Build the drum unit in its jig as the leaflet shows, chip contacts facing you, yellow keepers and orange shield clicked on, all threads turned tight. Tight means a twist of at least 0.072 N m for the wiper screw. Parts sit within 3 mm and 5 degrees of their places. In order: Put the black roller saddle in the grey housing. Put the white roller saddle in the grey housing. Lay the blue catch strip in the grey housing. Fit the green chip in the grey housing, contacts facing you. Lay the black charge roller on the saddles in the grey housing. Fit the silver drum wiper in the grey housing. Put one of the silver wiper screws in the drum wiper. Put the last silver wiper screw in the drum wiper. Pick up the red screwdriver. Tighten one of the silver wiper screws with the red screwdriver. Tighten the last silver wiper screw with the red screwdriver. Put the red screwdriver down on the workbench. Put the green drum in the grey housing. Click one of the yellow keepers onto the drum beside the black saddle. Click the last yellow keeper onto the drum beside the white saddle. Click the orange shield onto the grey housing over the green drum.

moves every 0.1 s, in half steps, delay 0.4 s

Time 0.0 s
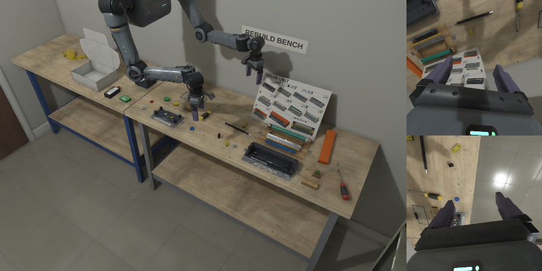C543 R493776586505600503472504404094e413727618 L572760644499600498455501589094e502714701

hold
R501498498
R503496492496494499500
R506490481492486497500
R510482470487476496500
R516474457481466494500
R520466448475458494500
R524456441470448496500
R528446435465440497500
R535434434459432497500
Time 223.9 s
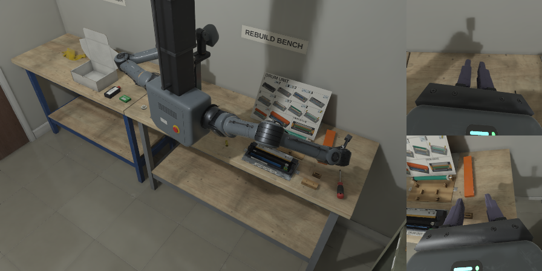C543 R661789525531564571592499461049e565716477 L487789730552564556573500431019e377753688

R453500592500512500500
R453500590502512501500
R453500590502512501500
R453500590500512500500
R453500590499512502500
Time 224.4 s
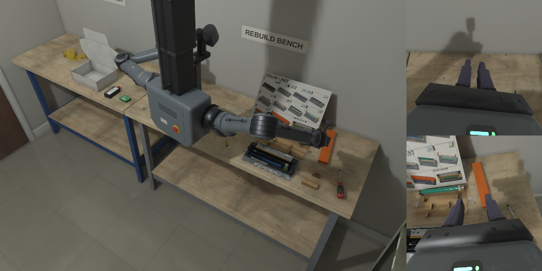C543 R649789551539564566586499450049e559707479 L487789730552564556573500431019e377753688

R453500590499512502500
R453500590500512500500
R458500583500510500500e546498540
R461500573500510500500e545492549
R469500561500508500500e537492546
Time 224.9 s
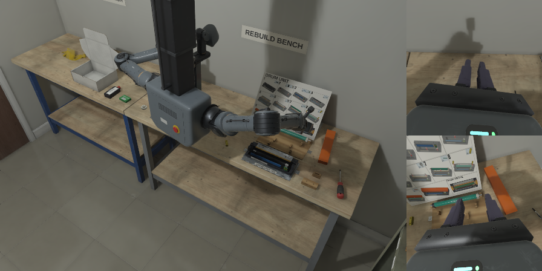C543 R635789579547564561579500439049e564705484 L487789730552564556573501431019e377753688

R476498547500506500500
R485498527
R495500509
hold
hold
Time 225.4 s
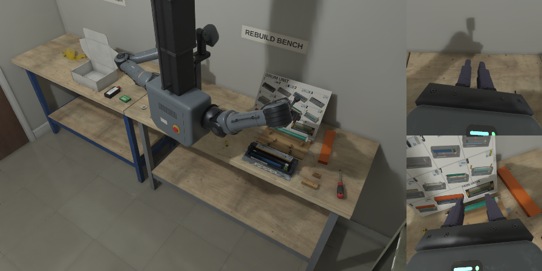C543 R626789597552564556574500432049e574704494 L487789730552564556573501431019e377753688

hold
R499496502 L500496500
R500488500e501488498 L500488500e500486500
R500478500e503478499 L500478500e498472499
R500468500e503468499 L500468500e498464499
R500462500e498462499 L500462500e502464501
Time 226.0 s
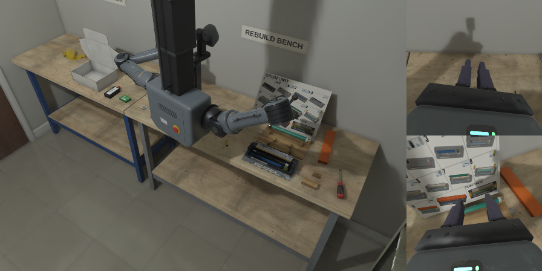C543 R625789599552564556573500432049e576703497 L487789730552564556573500431019e377753688

R500452500e494456498 L500454500e503466503
R500450500e494456498 L500450500e505468504
R500458500e498458499 L500458500e501464503
R500464500e502462501 L500462500e500460500
R500462500e500462500 L500460500e500460500
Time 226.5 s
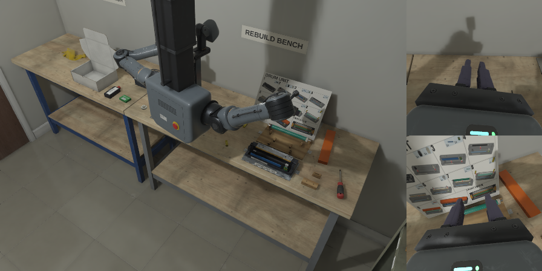C543 R625781599552564556573500432049e575694497 L487781730552564556573500431019e377744688

R500462500e500462500 L500464500e500462500
R500462500e500462500 L502462501e502464501
R500462500e500462500 L500462500e500462500
R500464500e500462500 L500462500e500462500
R500464500e500464500 L500466500e500462500
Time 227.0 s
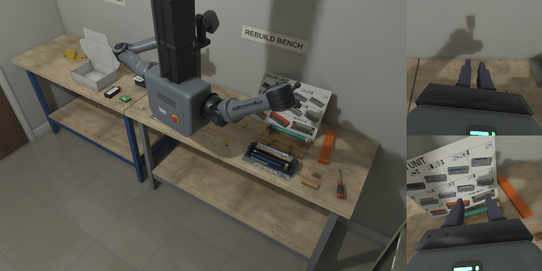C543 R625768599552564556573500432049e575683497 L487768730552564556573500431019e378734689

R500464500e501464498 L500464500e500464500
R500464500e501464498 L500464500e500464500
R500462500e500462500 L501464498e500464500
R500464500e500462500 L500462500e500460500
R500462500e500462500 L500462500e500464500
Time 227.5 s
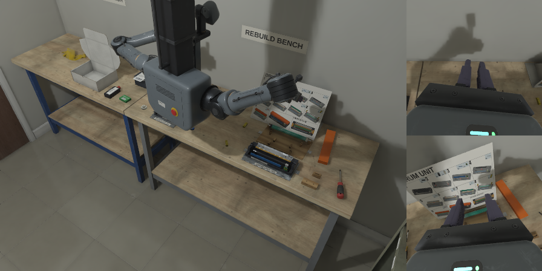C543 R625759599552564556573500432049e575674497 L487759730552564556573500431019e378725689

R500462500e500462500 L500460500e500464500
R500462500e500462500 L500464500e500462500
R500464500e502462501 L500464500e500460500
R500462500e500462500 L500462500e500460500
R500464500e500462500 L500462500e500460500
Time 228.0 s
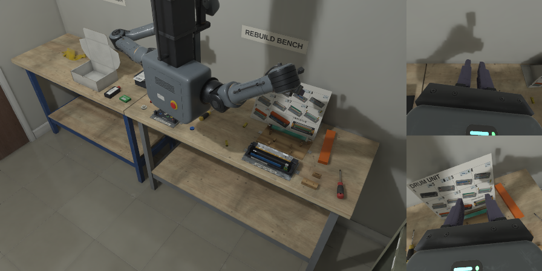C543 R624747599552564556573500432049e575662497 L487747730552564556573500431019e378713689

R500462500e500462500 L500462500e500462500
R500464500e503464499 L500466500e498460499
R500472500e506466500 L500472500e497456497
R500484500e506476502 L500482500e497464497
R500492500e502490501 L500492500e499484497
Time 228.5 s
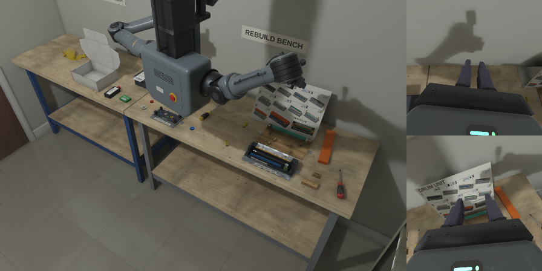C543 R625737599552564556573500432049e575651497 L487737730552564556573500431019e378702689

Re498498499
hold
hold
hold
hold
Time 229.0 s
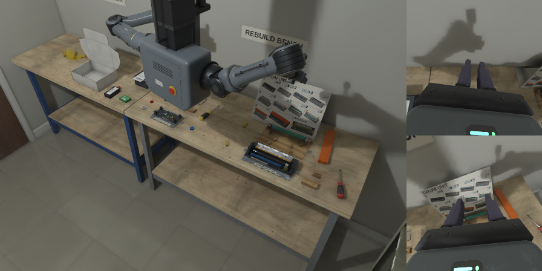C543 R625732599552564556573500432049e576646497 L487732730552564556573500431019e377695688

B498500494
B496499482
B493497467
B490496453
B487496443
B485496435
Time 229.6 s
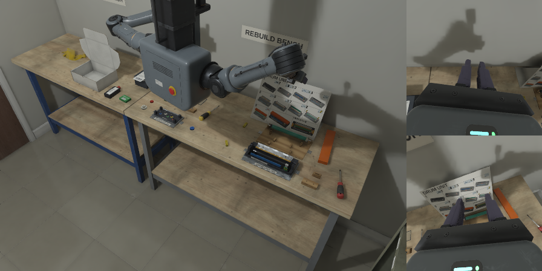C543 R625731597553564555572500431049e574646494 L489731729553564555572500430019e379695690

B485496431
B485496431
B485495434
B486496440
B489497449
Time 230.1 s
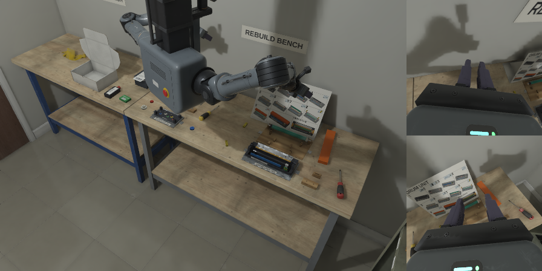C543 R623731563562564545559500419049e556646473 L513731718562564544558500418019e398695699

B492497461
B495498475
B497499489
B499499491
B498497482
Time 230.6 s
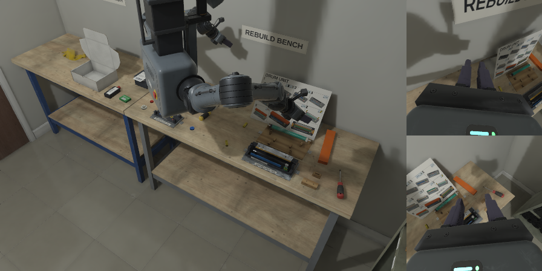C543 R612731520571564529537500407049e524646448 L542732697571565528537500407019e426695706

B496494467
B494491453
B492489442
B491488435
B490487431
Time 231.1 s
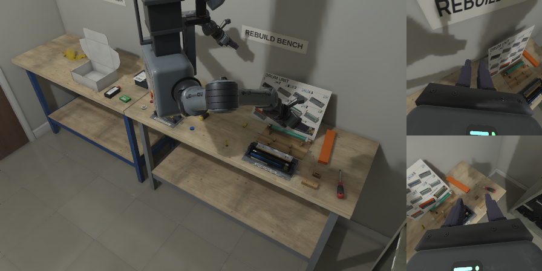C543 R606731506573564522529500404049e511646440 L552731688573564522528501404019e439695706

B490487430
B491488432
B492489438
B493491448
B495493459
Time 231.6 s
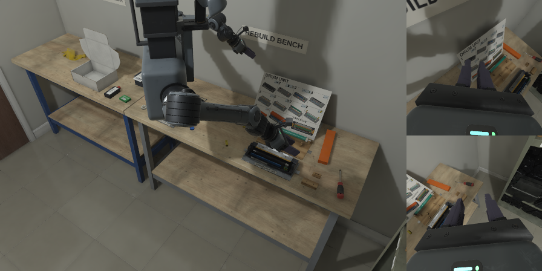C543 R588731469576564506508500400049e484646427 L574731659576564506507500400019e465695702

B497495472
B498497487
hold
hold
hold
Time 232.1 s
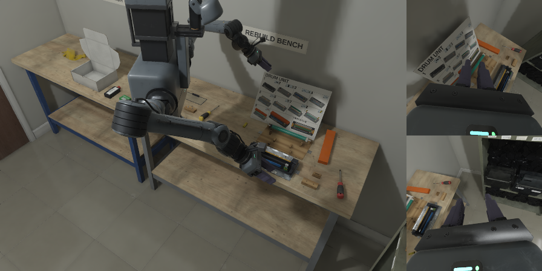C543 R561731435576564489485500401049e448646418 L591731623576564488484500401019e496695689

hold
hold
hold
L515536494500504500520
L529574489500510500500
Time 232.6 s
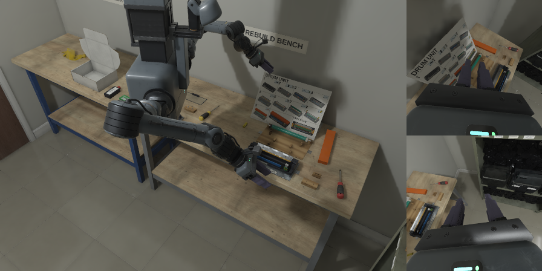C543 R559731434576564488484500401049e447646418 L591731621575564487483500401019e496695689

L537592485499514502500
L540598486499514502500
L541602484500514500500
L541602484502514501500
L541602484502514501500
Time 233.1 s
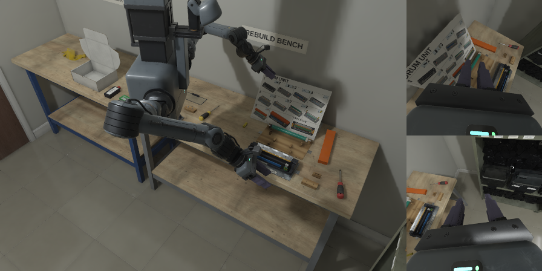C543 R559731434575564488484500401049e447646418 L596742619574565484478500402019e497697689

L541602484500514500500
L539604484500514500500
L539602484500514500500
L541602484499514502500
L541602484499514502500
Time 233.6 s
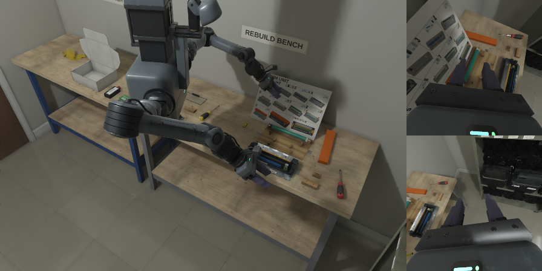C543 R559731434575564487484500401049e447646418 L608773614570566473464501407039e504717684

L539600484500514500500
L537598485502512501500
L534586486502512501500
L529570489500510500500
L522552492500506500500
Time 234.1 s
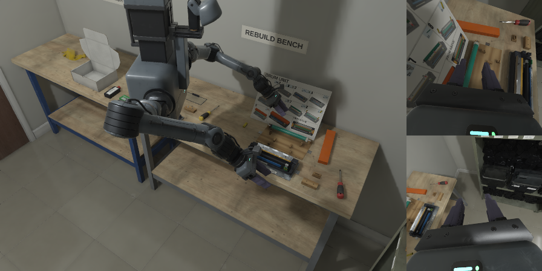C543 R559731434575564487484500401049e447646418 L618798610566567465453500412039e510732676

L515538494500504500500
L508520496
hold
hold
L499500502
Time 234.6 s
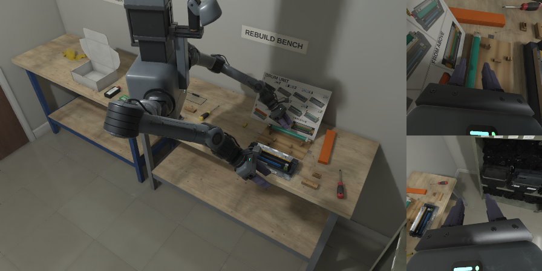C543 R559731434575564487484500401049e447646418 L627819607562567459445500417039e518744662

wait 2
L508518496
L513536492
L511540491
L506532496
L502518501
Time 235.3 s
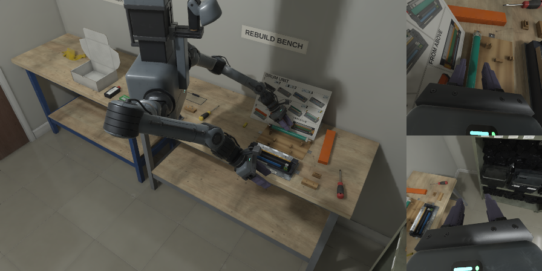C543 R559731434575564488484500401049e447646418 L627821607562567459445500417039e519746660

hold
hold
hold
L498500499500500500462
hold
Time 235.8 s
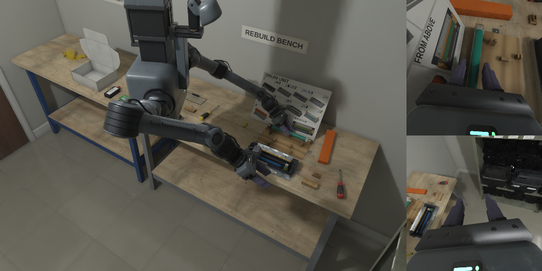C543 R559731434575564488484500401049e447646418 L629828605562567459445500417039e521748655

L500500500
hold
hold
hold
L500494500
L500470500
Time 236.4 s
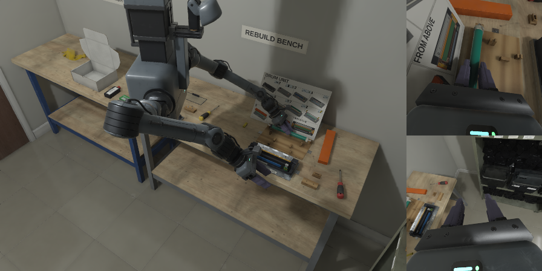C543 R559731434575564488484500401049e447646418 L629828605562567459445500417023e521748656

L497446495
L481446468
L460460436
L446478417
L444488414
L446492415
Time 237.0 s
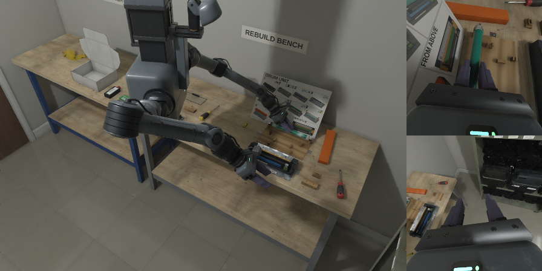C543 R559731434576564488484500401049e447646418 L628820604562567459445501417023e519745660

L444492414
L445492412
L444492414
L448494417
L450496422
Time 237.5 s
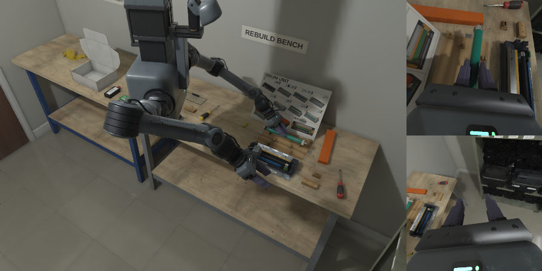C543 R559731434575564488484500401049e447646418 L615815584562567459445500417023e516748661

L458508435
L470518452
L485524476
L496524494
L499514502
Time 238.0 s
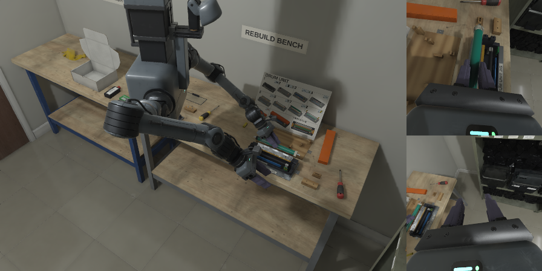C543 R559731434575564488484500401049e447646418 L599813561562567459445500417023e514755655

L500504500
hold
hold
hold
L500500500
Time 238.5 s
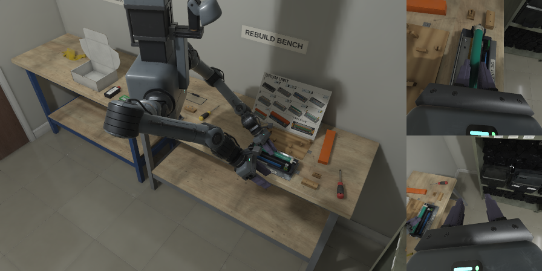C543 R559731434575564488484500401049e447646418 L595819554562567459445500417023e514758651

L500504500
L500508500
L499510497
L498510499
L500510500
L500508500
L500508500
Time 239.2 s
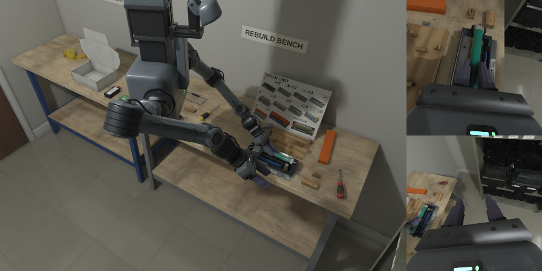C543 R559731434575564488484500401049e447646418 L595820554562567459445500417023e514758650

L500506500
hold
hold
L500498500
hold
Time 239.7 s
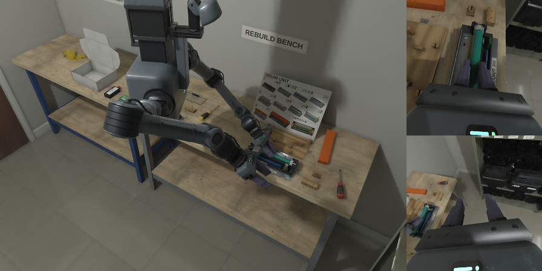C543 R559731434575564488484500401049e447646418 L595822554562567459445500417023e513759649

hold
hold
L500500500499500502537
hold
L500500500500500500500
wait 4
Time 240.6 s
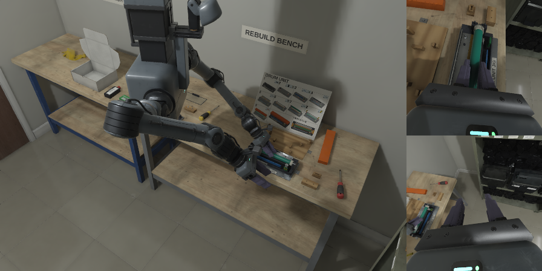C543 R559731434576564488484500401049e447646418 L595822554561567459445500417023e513759649

hold
L500482500
L499450502
L481442513501494503500
L448464531502484507500e470492534
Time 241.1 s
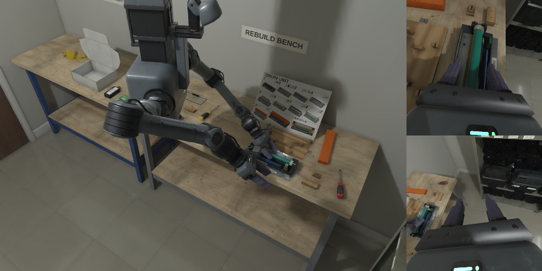C543 R559731434575564488484500401049e447646418 L595822554562567459445500417060e513759649

L420492543503478509500
L414508549503474511500
L415514552503474511500
L415514552504474512500
L414516549504474512500
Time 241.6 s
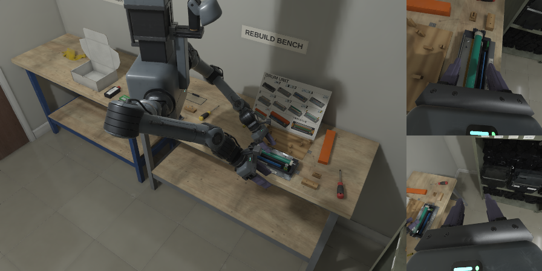C543 R559731434576564488484500401049e447646418 L587812559562570465451499413060e508756657

L414516549503474511500
L414516549503474511500
L414516549504474512500
L417516546504474512500
L422516544503476511500
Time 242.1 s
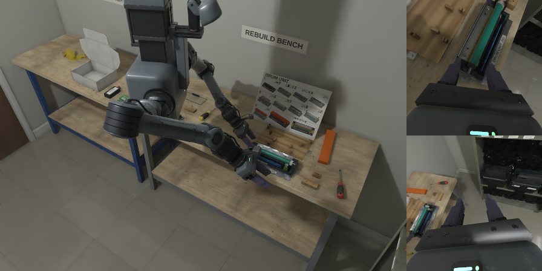C543 R559731434575564488484500401049e447646418 L563816574561578482475498403060e498752667

L434520539503480509500e513516481
L449528532504484506500
L468532519503490503500
L491528508
L501522503
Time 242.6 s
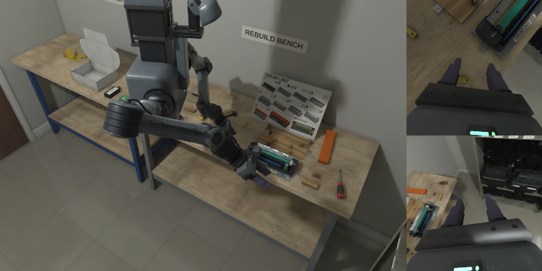C543 R559731434575564488484500401049e447646418 L540820587553585498499499400060e499752667

L503510499500500500500
L501502498
hold
hold
hold
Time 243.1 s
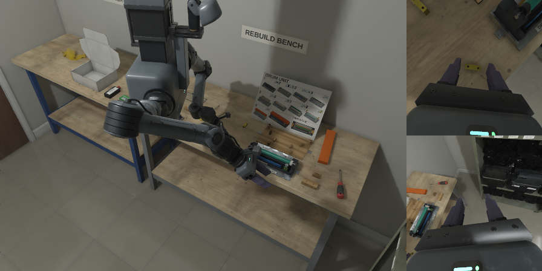C543 R559731434576564488484500401049e447646418 L534827591551586503505500400060e498754666

L508516501
L516532503
L509532503
L502526501
L498516499
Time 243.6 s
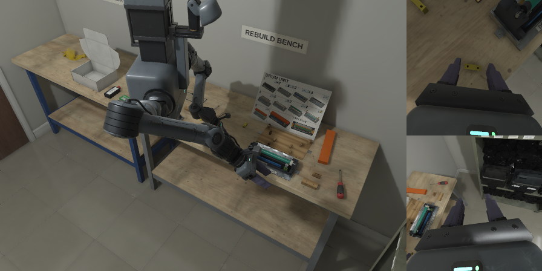C543 R559731434575564488484500401049e447646418 L534828591551586503505500400060e497754666

hold
hold
L500500500500500500460
L500500500500500500460
L501500498500500500460
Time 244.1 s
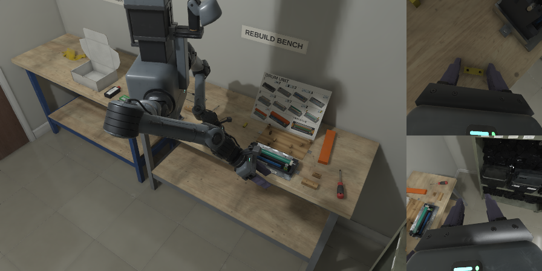C543 R559731434575564488484500401049e447646418 L536835591551586503505500400060e495754667

hold
L500500500
L500500500500500500460
L500500500500500500490
L500500500500500500490
L502496501500500500490
L508478496500504500500
L518460489500512500500
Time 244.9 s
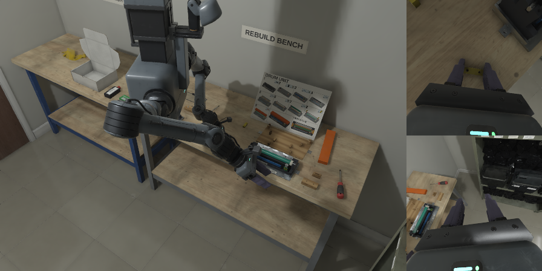C543 R559731434575564488484500401049e447646418 L536835591551586503505500400043e495754667

L537460479500520500500e491478522
L550466470500526500500e481484519
L553470467500530500500
L555472468498532499500
L558472466497534501500
L558472465499536502500
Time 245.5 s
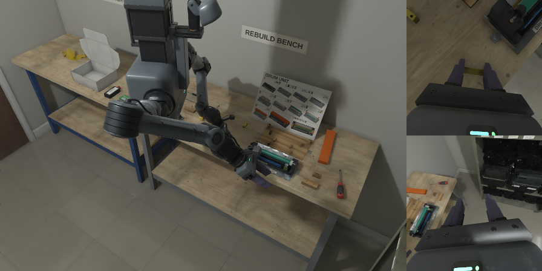C543 R559731434576564488484500401049e447646418 L541828589552586499496500400043e495750670

L563472464500538500500
L558474466502534501500
L547480472501530503500
L532494479499522502500
L518508489500510500500
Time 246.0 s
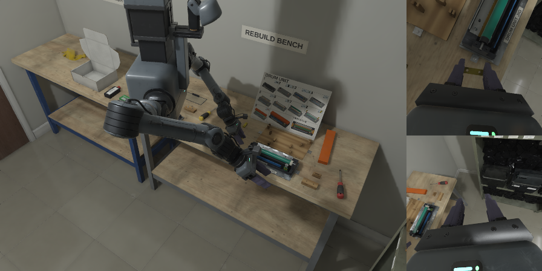C543 R559731434576564488484500401049e447646418 L558819578548585481463500407043e497752667

L506510496500504500500
L501504498
hold
hold
hold
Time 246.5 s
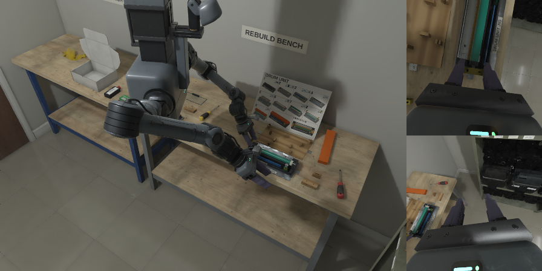C543 R559731434576564488484500401049e447646418 L568816572543586472445500416043e504754662

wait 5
L500502500
L502506501
L500510500
L500510500
L500510500
L500510500
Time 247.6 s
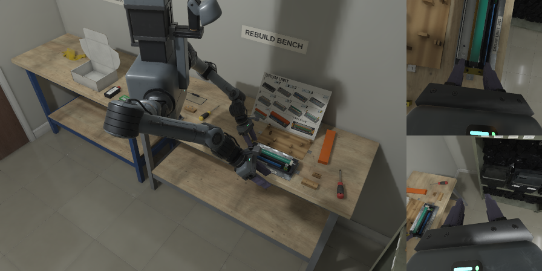C543 R559731434576564488484500401049e447646418 L568817572543586471445500417043e504754662

L500510500
L500510500
L500510500
L500514500
L500518500
